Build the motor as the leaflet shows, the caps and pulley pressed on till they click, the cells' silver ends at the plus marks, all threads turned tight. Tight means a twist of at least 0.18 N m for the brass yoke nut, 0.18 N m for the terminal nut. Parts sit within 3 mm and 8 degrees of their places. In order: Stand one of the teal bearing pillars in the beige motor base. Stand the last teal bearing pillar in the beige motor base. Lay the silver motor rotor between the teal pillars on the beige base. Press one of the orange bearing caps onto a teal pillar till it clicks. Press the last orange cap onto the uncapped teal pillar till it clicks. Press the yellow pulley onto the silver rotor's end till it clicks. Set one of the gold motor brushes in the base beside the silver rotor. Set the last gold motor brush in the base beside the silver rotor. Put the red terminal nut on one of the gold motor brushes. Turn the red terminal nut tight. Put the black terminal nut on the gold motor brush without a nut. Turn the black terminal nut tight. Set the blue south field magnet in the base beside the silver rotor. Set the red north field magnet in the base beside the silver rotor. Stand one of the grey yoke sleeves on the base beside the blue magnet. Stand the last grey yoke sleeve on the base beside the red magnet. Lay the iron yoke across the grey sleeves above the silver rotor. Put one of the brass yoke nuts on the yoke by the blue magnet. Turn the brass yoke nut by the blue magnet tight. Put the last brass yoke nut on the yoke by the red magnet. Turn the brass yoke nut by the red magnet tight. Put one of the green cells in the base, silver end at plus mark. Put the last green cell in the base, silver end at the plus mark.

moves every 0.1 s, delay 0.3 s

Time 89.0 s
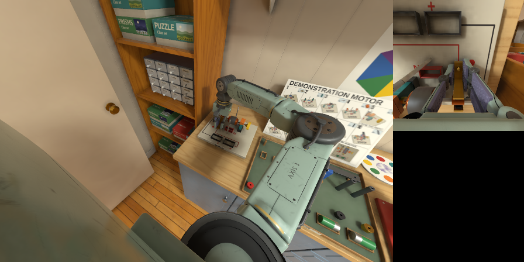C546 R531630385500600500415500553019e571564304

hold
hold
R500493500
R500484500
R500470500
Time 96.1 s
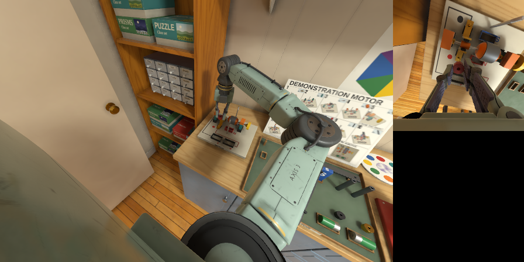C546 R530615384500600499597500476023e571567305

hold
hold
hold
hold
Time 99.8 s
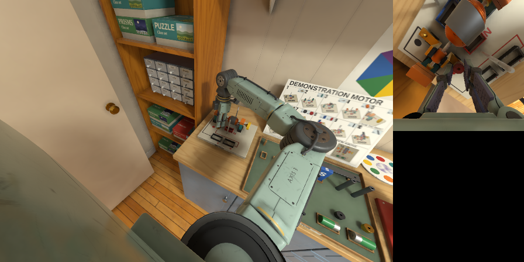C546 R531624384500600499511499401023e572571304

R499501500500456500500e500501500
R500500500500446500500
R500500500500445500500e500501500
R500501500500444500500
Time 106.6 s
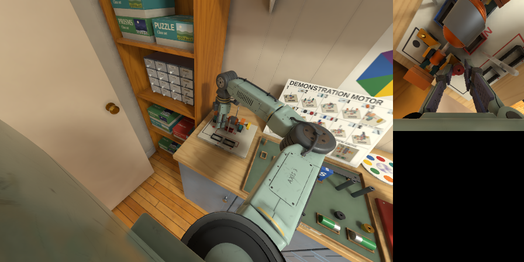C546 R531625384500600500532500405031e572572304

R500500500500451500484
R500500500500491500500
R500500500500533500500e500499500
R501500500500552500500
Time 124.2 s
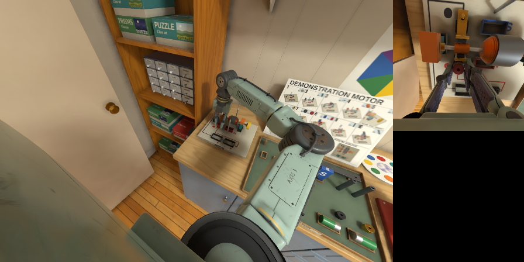C546 R531625384500600500578500437024e572573304

R500500500500532500500
R500500500500486500500e500500500
hold
hold
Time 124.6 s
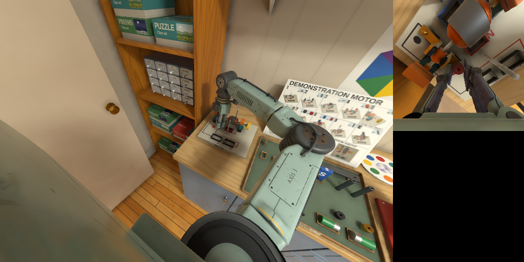C546 R531625384500600500513500401023e572573304

hold
hold
R500500500500506500490
R500500500500513500500
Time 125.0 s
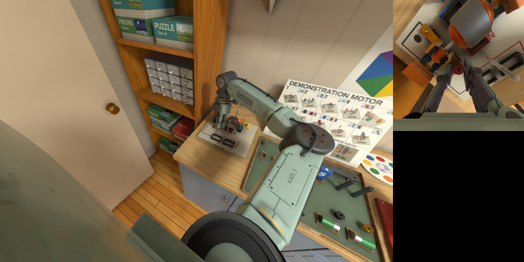C546 R531625384500600500530500404023e572573304

R500500500500516500500
R499500500500515500500
R499500501500511500500
hold
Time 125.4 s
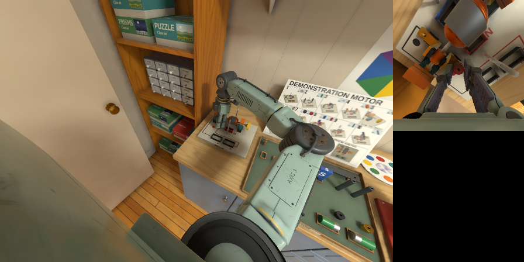C546 R531625384500600500516500401023e572573304

hold
R500500500500501500510
R500500500500501500507
hold
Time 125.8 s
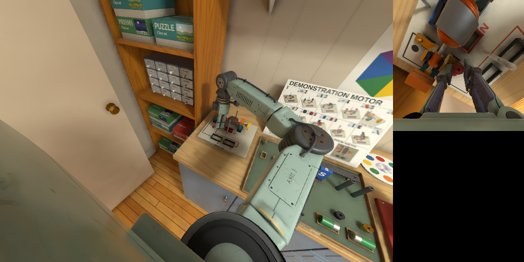C546 R531625384500600500508500400023e572573304

hold
hold
hold
R500492500e500493499
R500483500e499489500
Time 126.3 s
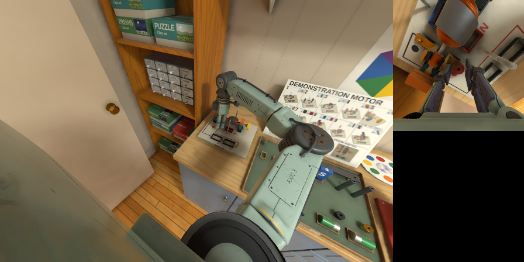C546 R531625384500600500507500400030e572573304

R500470500e497484501
R500460500e495479502
R502457498500501500500e496477500
R505460494500504500500
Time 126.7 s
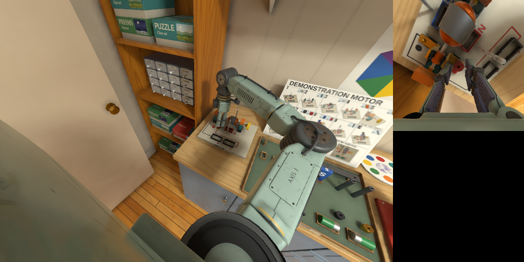C546 R531618384500600500507500400030e571569304

R515474483500511500500e511485484
R525487471500519500500e522480467
R534496461500526500500e528482456
R540499454500530500504e530490450
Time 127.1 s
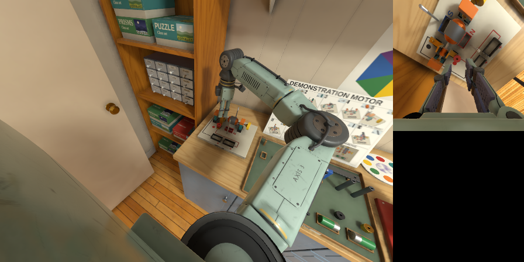C546 R534602380500600500499500400030e573560301

R542500452500532500500e529496446
R542501452499532501505e524497446
R543501451499533501500e520497443
R542501451499533500500e515496443
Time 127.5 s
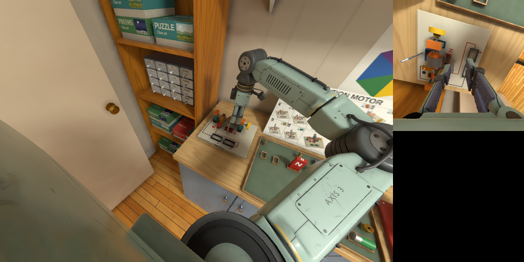C546 R549601362501600501457501410034e585555279

R542502451499533500500e511498442
R542504452499532500504e507500443
R542509452499531500500e503501444
R541513452499531501500e500504445
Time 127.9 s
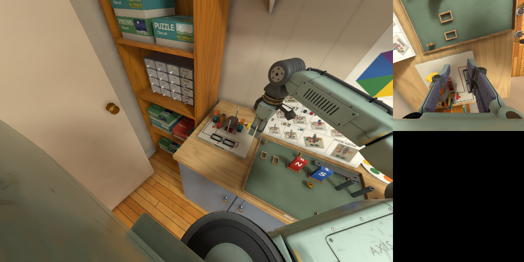C546 R570601337500600501416501446037e592554253

R542517451499533501500e497507445
R542520452500532500500e494509449
R542522452499531499500e491508451
R542523451499532500500e488507454
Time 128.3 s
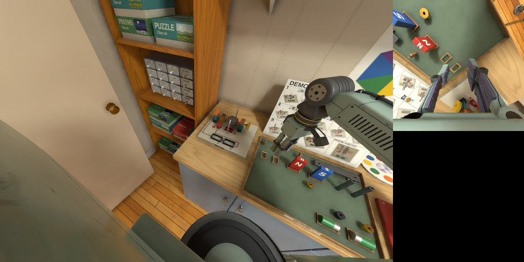C546 R586606318499600500401499486040e591556229

R541522452500532500500e487509459
R542522452500532500500e486509462
R542521453499531499500
R538518456499529499500
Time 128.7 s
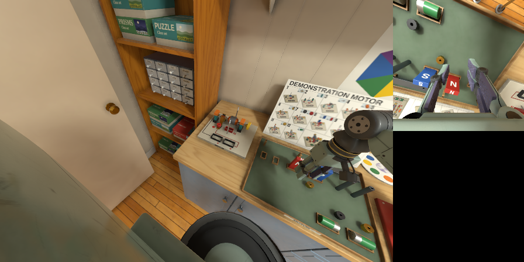C546 R603616297499600500406499534040e586560208

R532514463500525500500e490507480
R523510473500518500500e492502486
R513506485499510499500
R505502495
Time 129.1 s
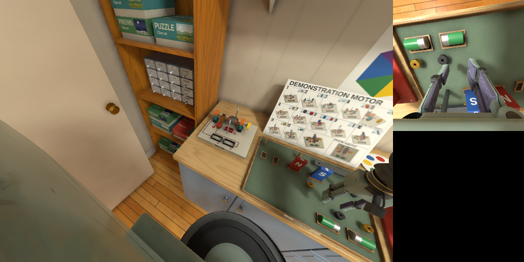C546 R620624278499600500429499571040e581564196

hold
hold
R500500500
hold
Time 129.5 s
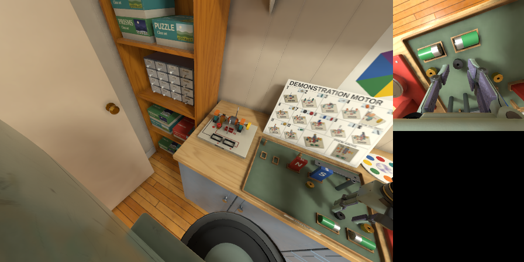C546 R623626274500600500436500577040e580564194

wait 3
R500502500
R500505500
R500510499501501500500
R500514499
R500513499
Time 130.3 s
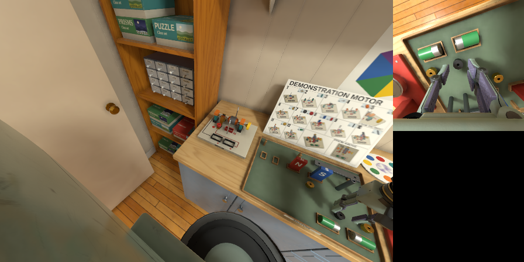C546 R623627273500600500436500577040e580564194

R499509500
R499505500
hold
hold
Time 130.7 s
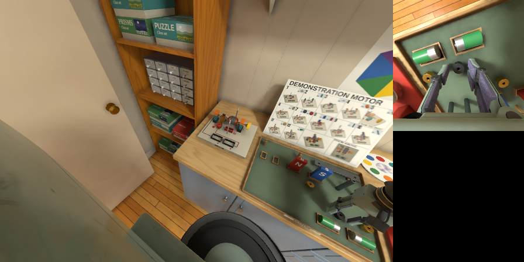C546 R623632273500600500436500577040e580567193

R501499500500500500473
hold
R500500500
hold
hold
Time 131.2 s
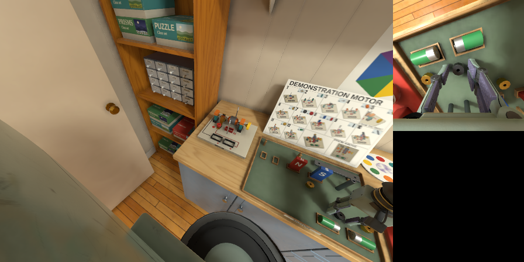C546 R623632273500600500436500577039e580568193

hold
hold
hold
hold
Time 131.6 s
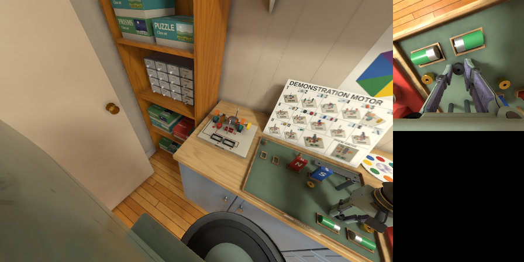C546 R623632273500600500436500577024e580568193

hold
R499493502
R496484506
R489472518500498500500e504483511
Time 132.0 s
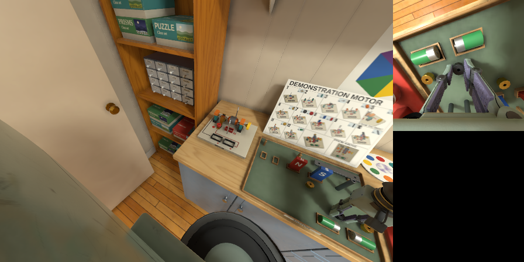C546 R623632273500600500436500577023e580568193

R481462531500497501500e507477519
R474457541500496501500e510475528
R469458548500496500500e511476534
R467467553500495500500e513481540
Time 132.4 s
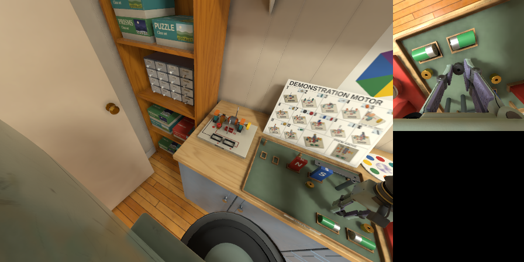C546 R620623279500600501435500576023e581561198

R467480552500495500500e512486542
R468491552500495501500e511490543
R467497553500495501500e511496546
R468500551501495500500e508497547
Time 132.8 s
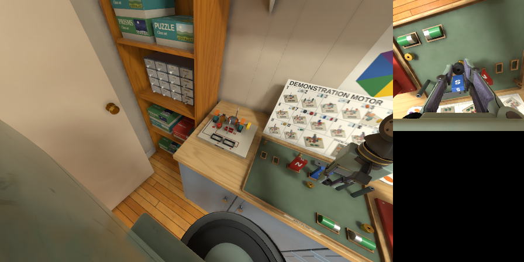C546 R607607300500600500430500571023e587552214

R467501552501495500500e505496549
R467500553501495500500
R468500552501495500500
R468501552501495500500e496500553
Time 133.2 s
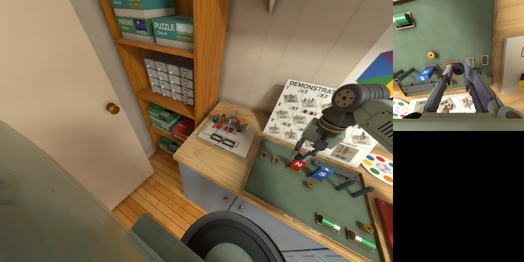C546 R593606323500600500425500566023e591550236

R468501551501496500500e492499553
R467500552501496500500e488500554
R467500552501495500500e485502554
R468500552501495500500e481503553
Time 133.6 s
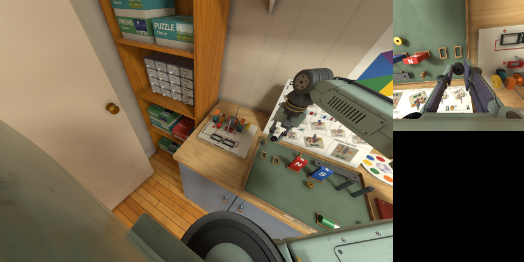C546 R579606346499600500420500560023e589550260

R468500552501495500500e477504552
R468500552501495499500e472505552
R468500551501495499500e468506551
R468501551501495500500e464507549
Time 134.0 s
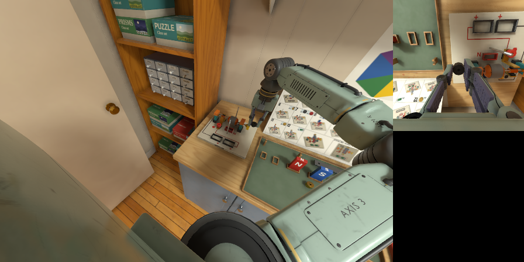C546 R563606372499600500415499553023e581551284

R469502550501495500500e460508546
R475510542501496499500e463511538
R481519532501497499500e471514528
R490528519e486516516
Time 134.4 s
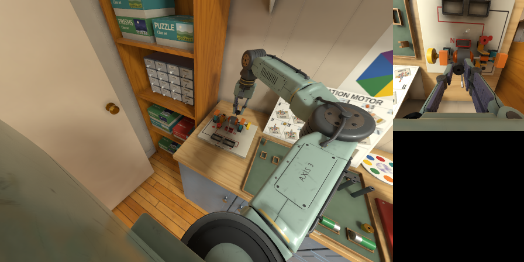C546 R550606392499600499412499548023e565554307

R497533508e499516505
R501526502
R501515500
R501506499
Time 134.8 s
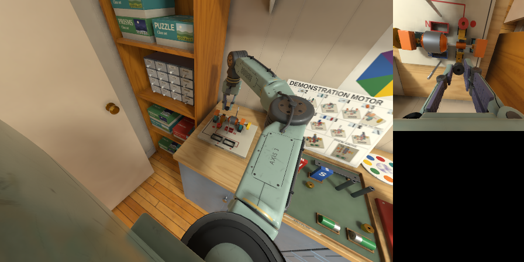C546 R543617404500600500410500544023e557561315

hold
hold
hold
hold
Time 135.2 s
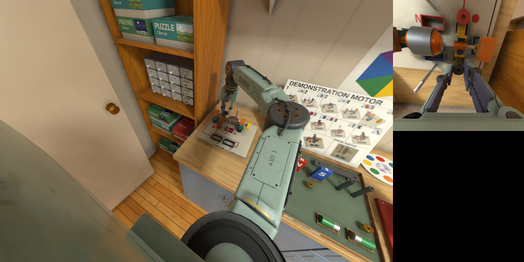C546 R543621404500600500410500545023e558563315

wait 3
R501501499
R501503499
R500504499
R500505500
R500505500
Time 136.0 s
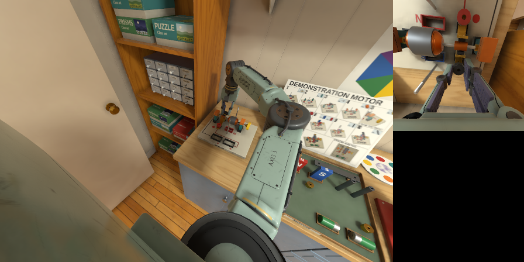C546 R544622404500600500410500545023e559563315

R500504500
R500504500
R500505500
R500505500
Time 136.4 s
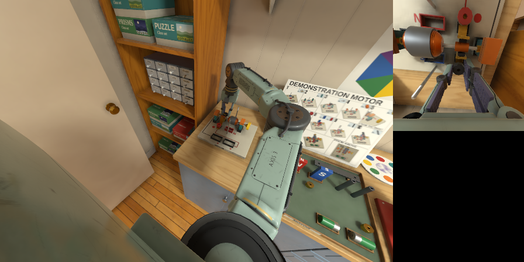C546 R543623404500600500410500544023e559564315

R500503500
R500502500
R500500500
hold
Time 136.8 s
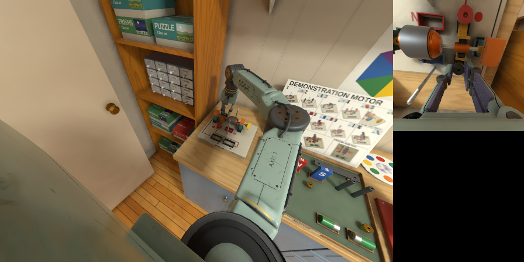C546 R543625404500600500410500544023e559565315

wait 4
R500500499500520500500
R500500499500541500500
R500500499500550500500e500496499
R500500499500550500500
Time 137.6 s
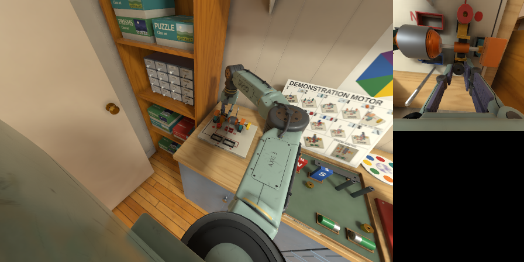C546 R543625404500600500412500547023e559565315

R501500500500550500500
R501500500500545500510e499495499
R501500499500522500507
R500500499500498500500
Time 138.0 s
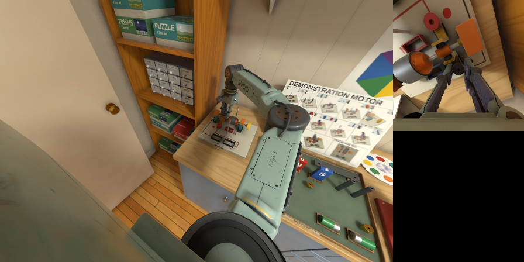C546 R543625404500600500466500594023e559564315

R500500500500485500500
R500500501500483500500
R500500501500484500500
R499500500500481500500
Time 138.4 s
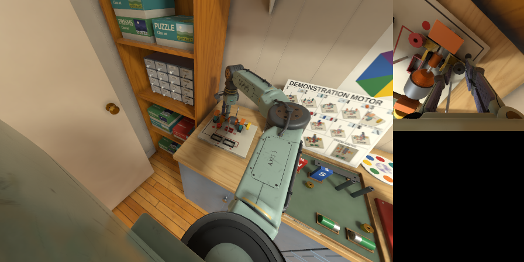C546 R544625404500600500484500599030e559564315

R500500500500470500500
R500500500500458500500e501502499
R500500500500452500500
R500500500500457500487e500500500
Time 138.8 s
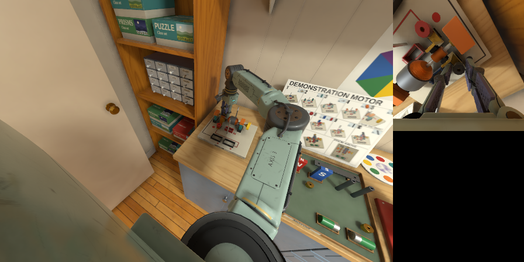C546 R543625404500600500460500591030e559565315

R500500500500492500500
R500499500500529500500
R501500499500546500500e500497500
R501500499500550500500
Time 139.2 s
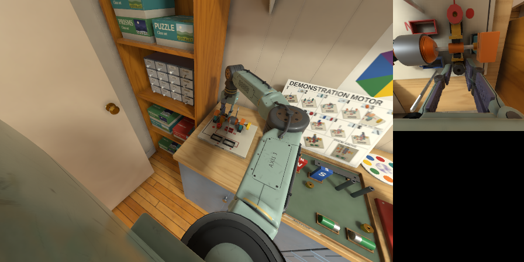C546 R544625404500600500415500553026e559565315

R501500499500550500492e499495501
R501500499500544500510
R501500499500509500507
R501500500500471500500
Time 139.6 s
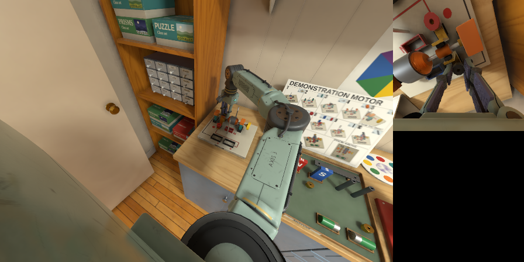C546 R543625404500600501465499594023e559564315

R499500500500454500500e500502501
R499500500500450500500
R500499500500451500500e500502501
R501500500500457500487
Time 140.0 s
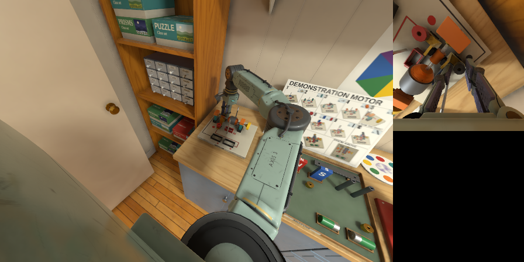C546 R544625404500600501462499593031e559565315

R500500500500492500500
R500501500500529500500e499496500
R501500500500546500500
R501500500500549500500
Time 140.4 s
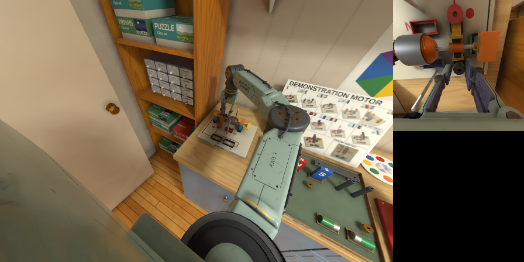C546 R543625404499600501415499553025e560566315

R501500500500550500492e500496499
R501500500500544500510
R501500500500509500507
R501500500500473500500
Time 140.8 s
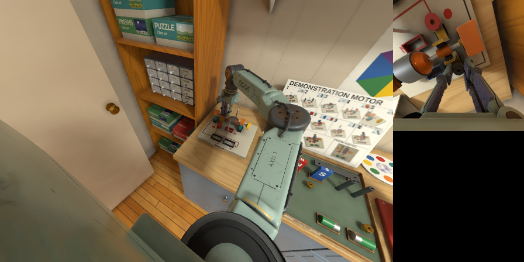C546 R543625404500600501465499594023e559564315

R500500500500455500500e500501500
R500500500500451499500
R500500500500450499500
R500500500500457500487e500502501
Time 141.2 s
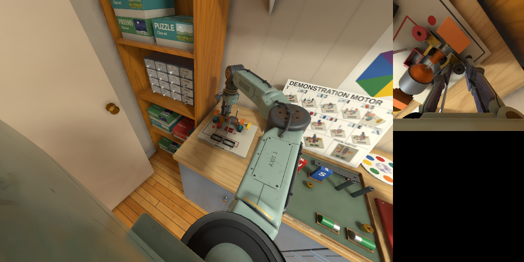C546 R543625404499600501462499593030e559564315

R500500500500492500500
R500500500500529500500
R500500500500547500500e499497500
R500500500500550500500
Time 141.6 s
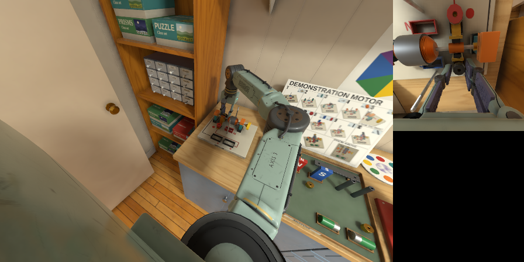C546 R543625404500600501417499556024e559565315

R500500500500549500492e499495500
R501500500500546500510
R501500500500522500507
R501500500500498500500
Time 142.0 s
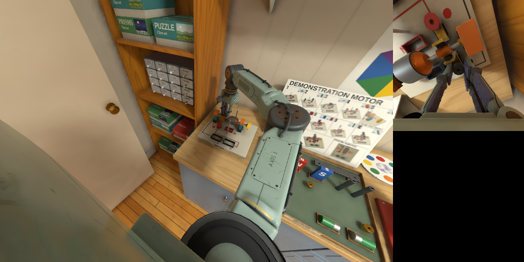C546 R543625404500600501466499594023e559564315

R500500500500485500500
R500500500500483500500
R500500500500483500500
R500500500500481500500e499498501
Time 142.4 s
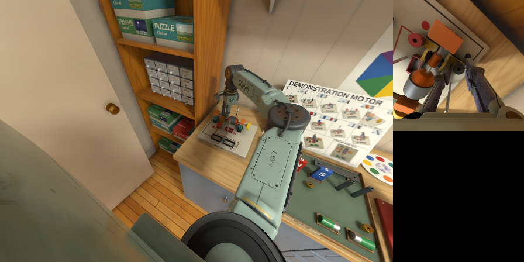C546 R544625404500600501485499599030e559564315

R499500500500470500500
R499499500500458500500
R500500500500452500500e501503499
R501500500500457500487
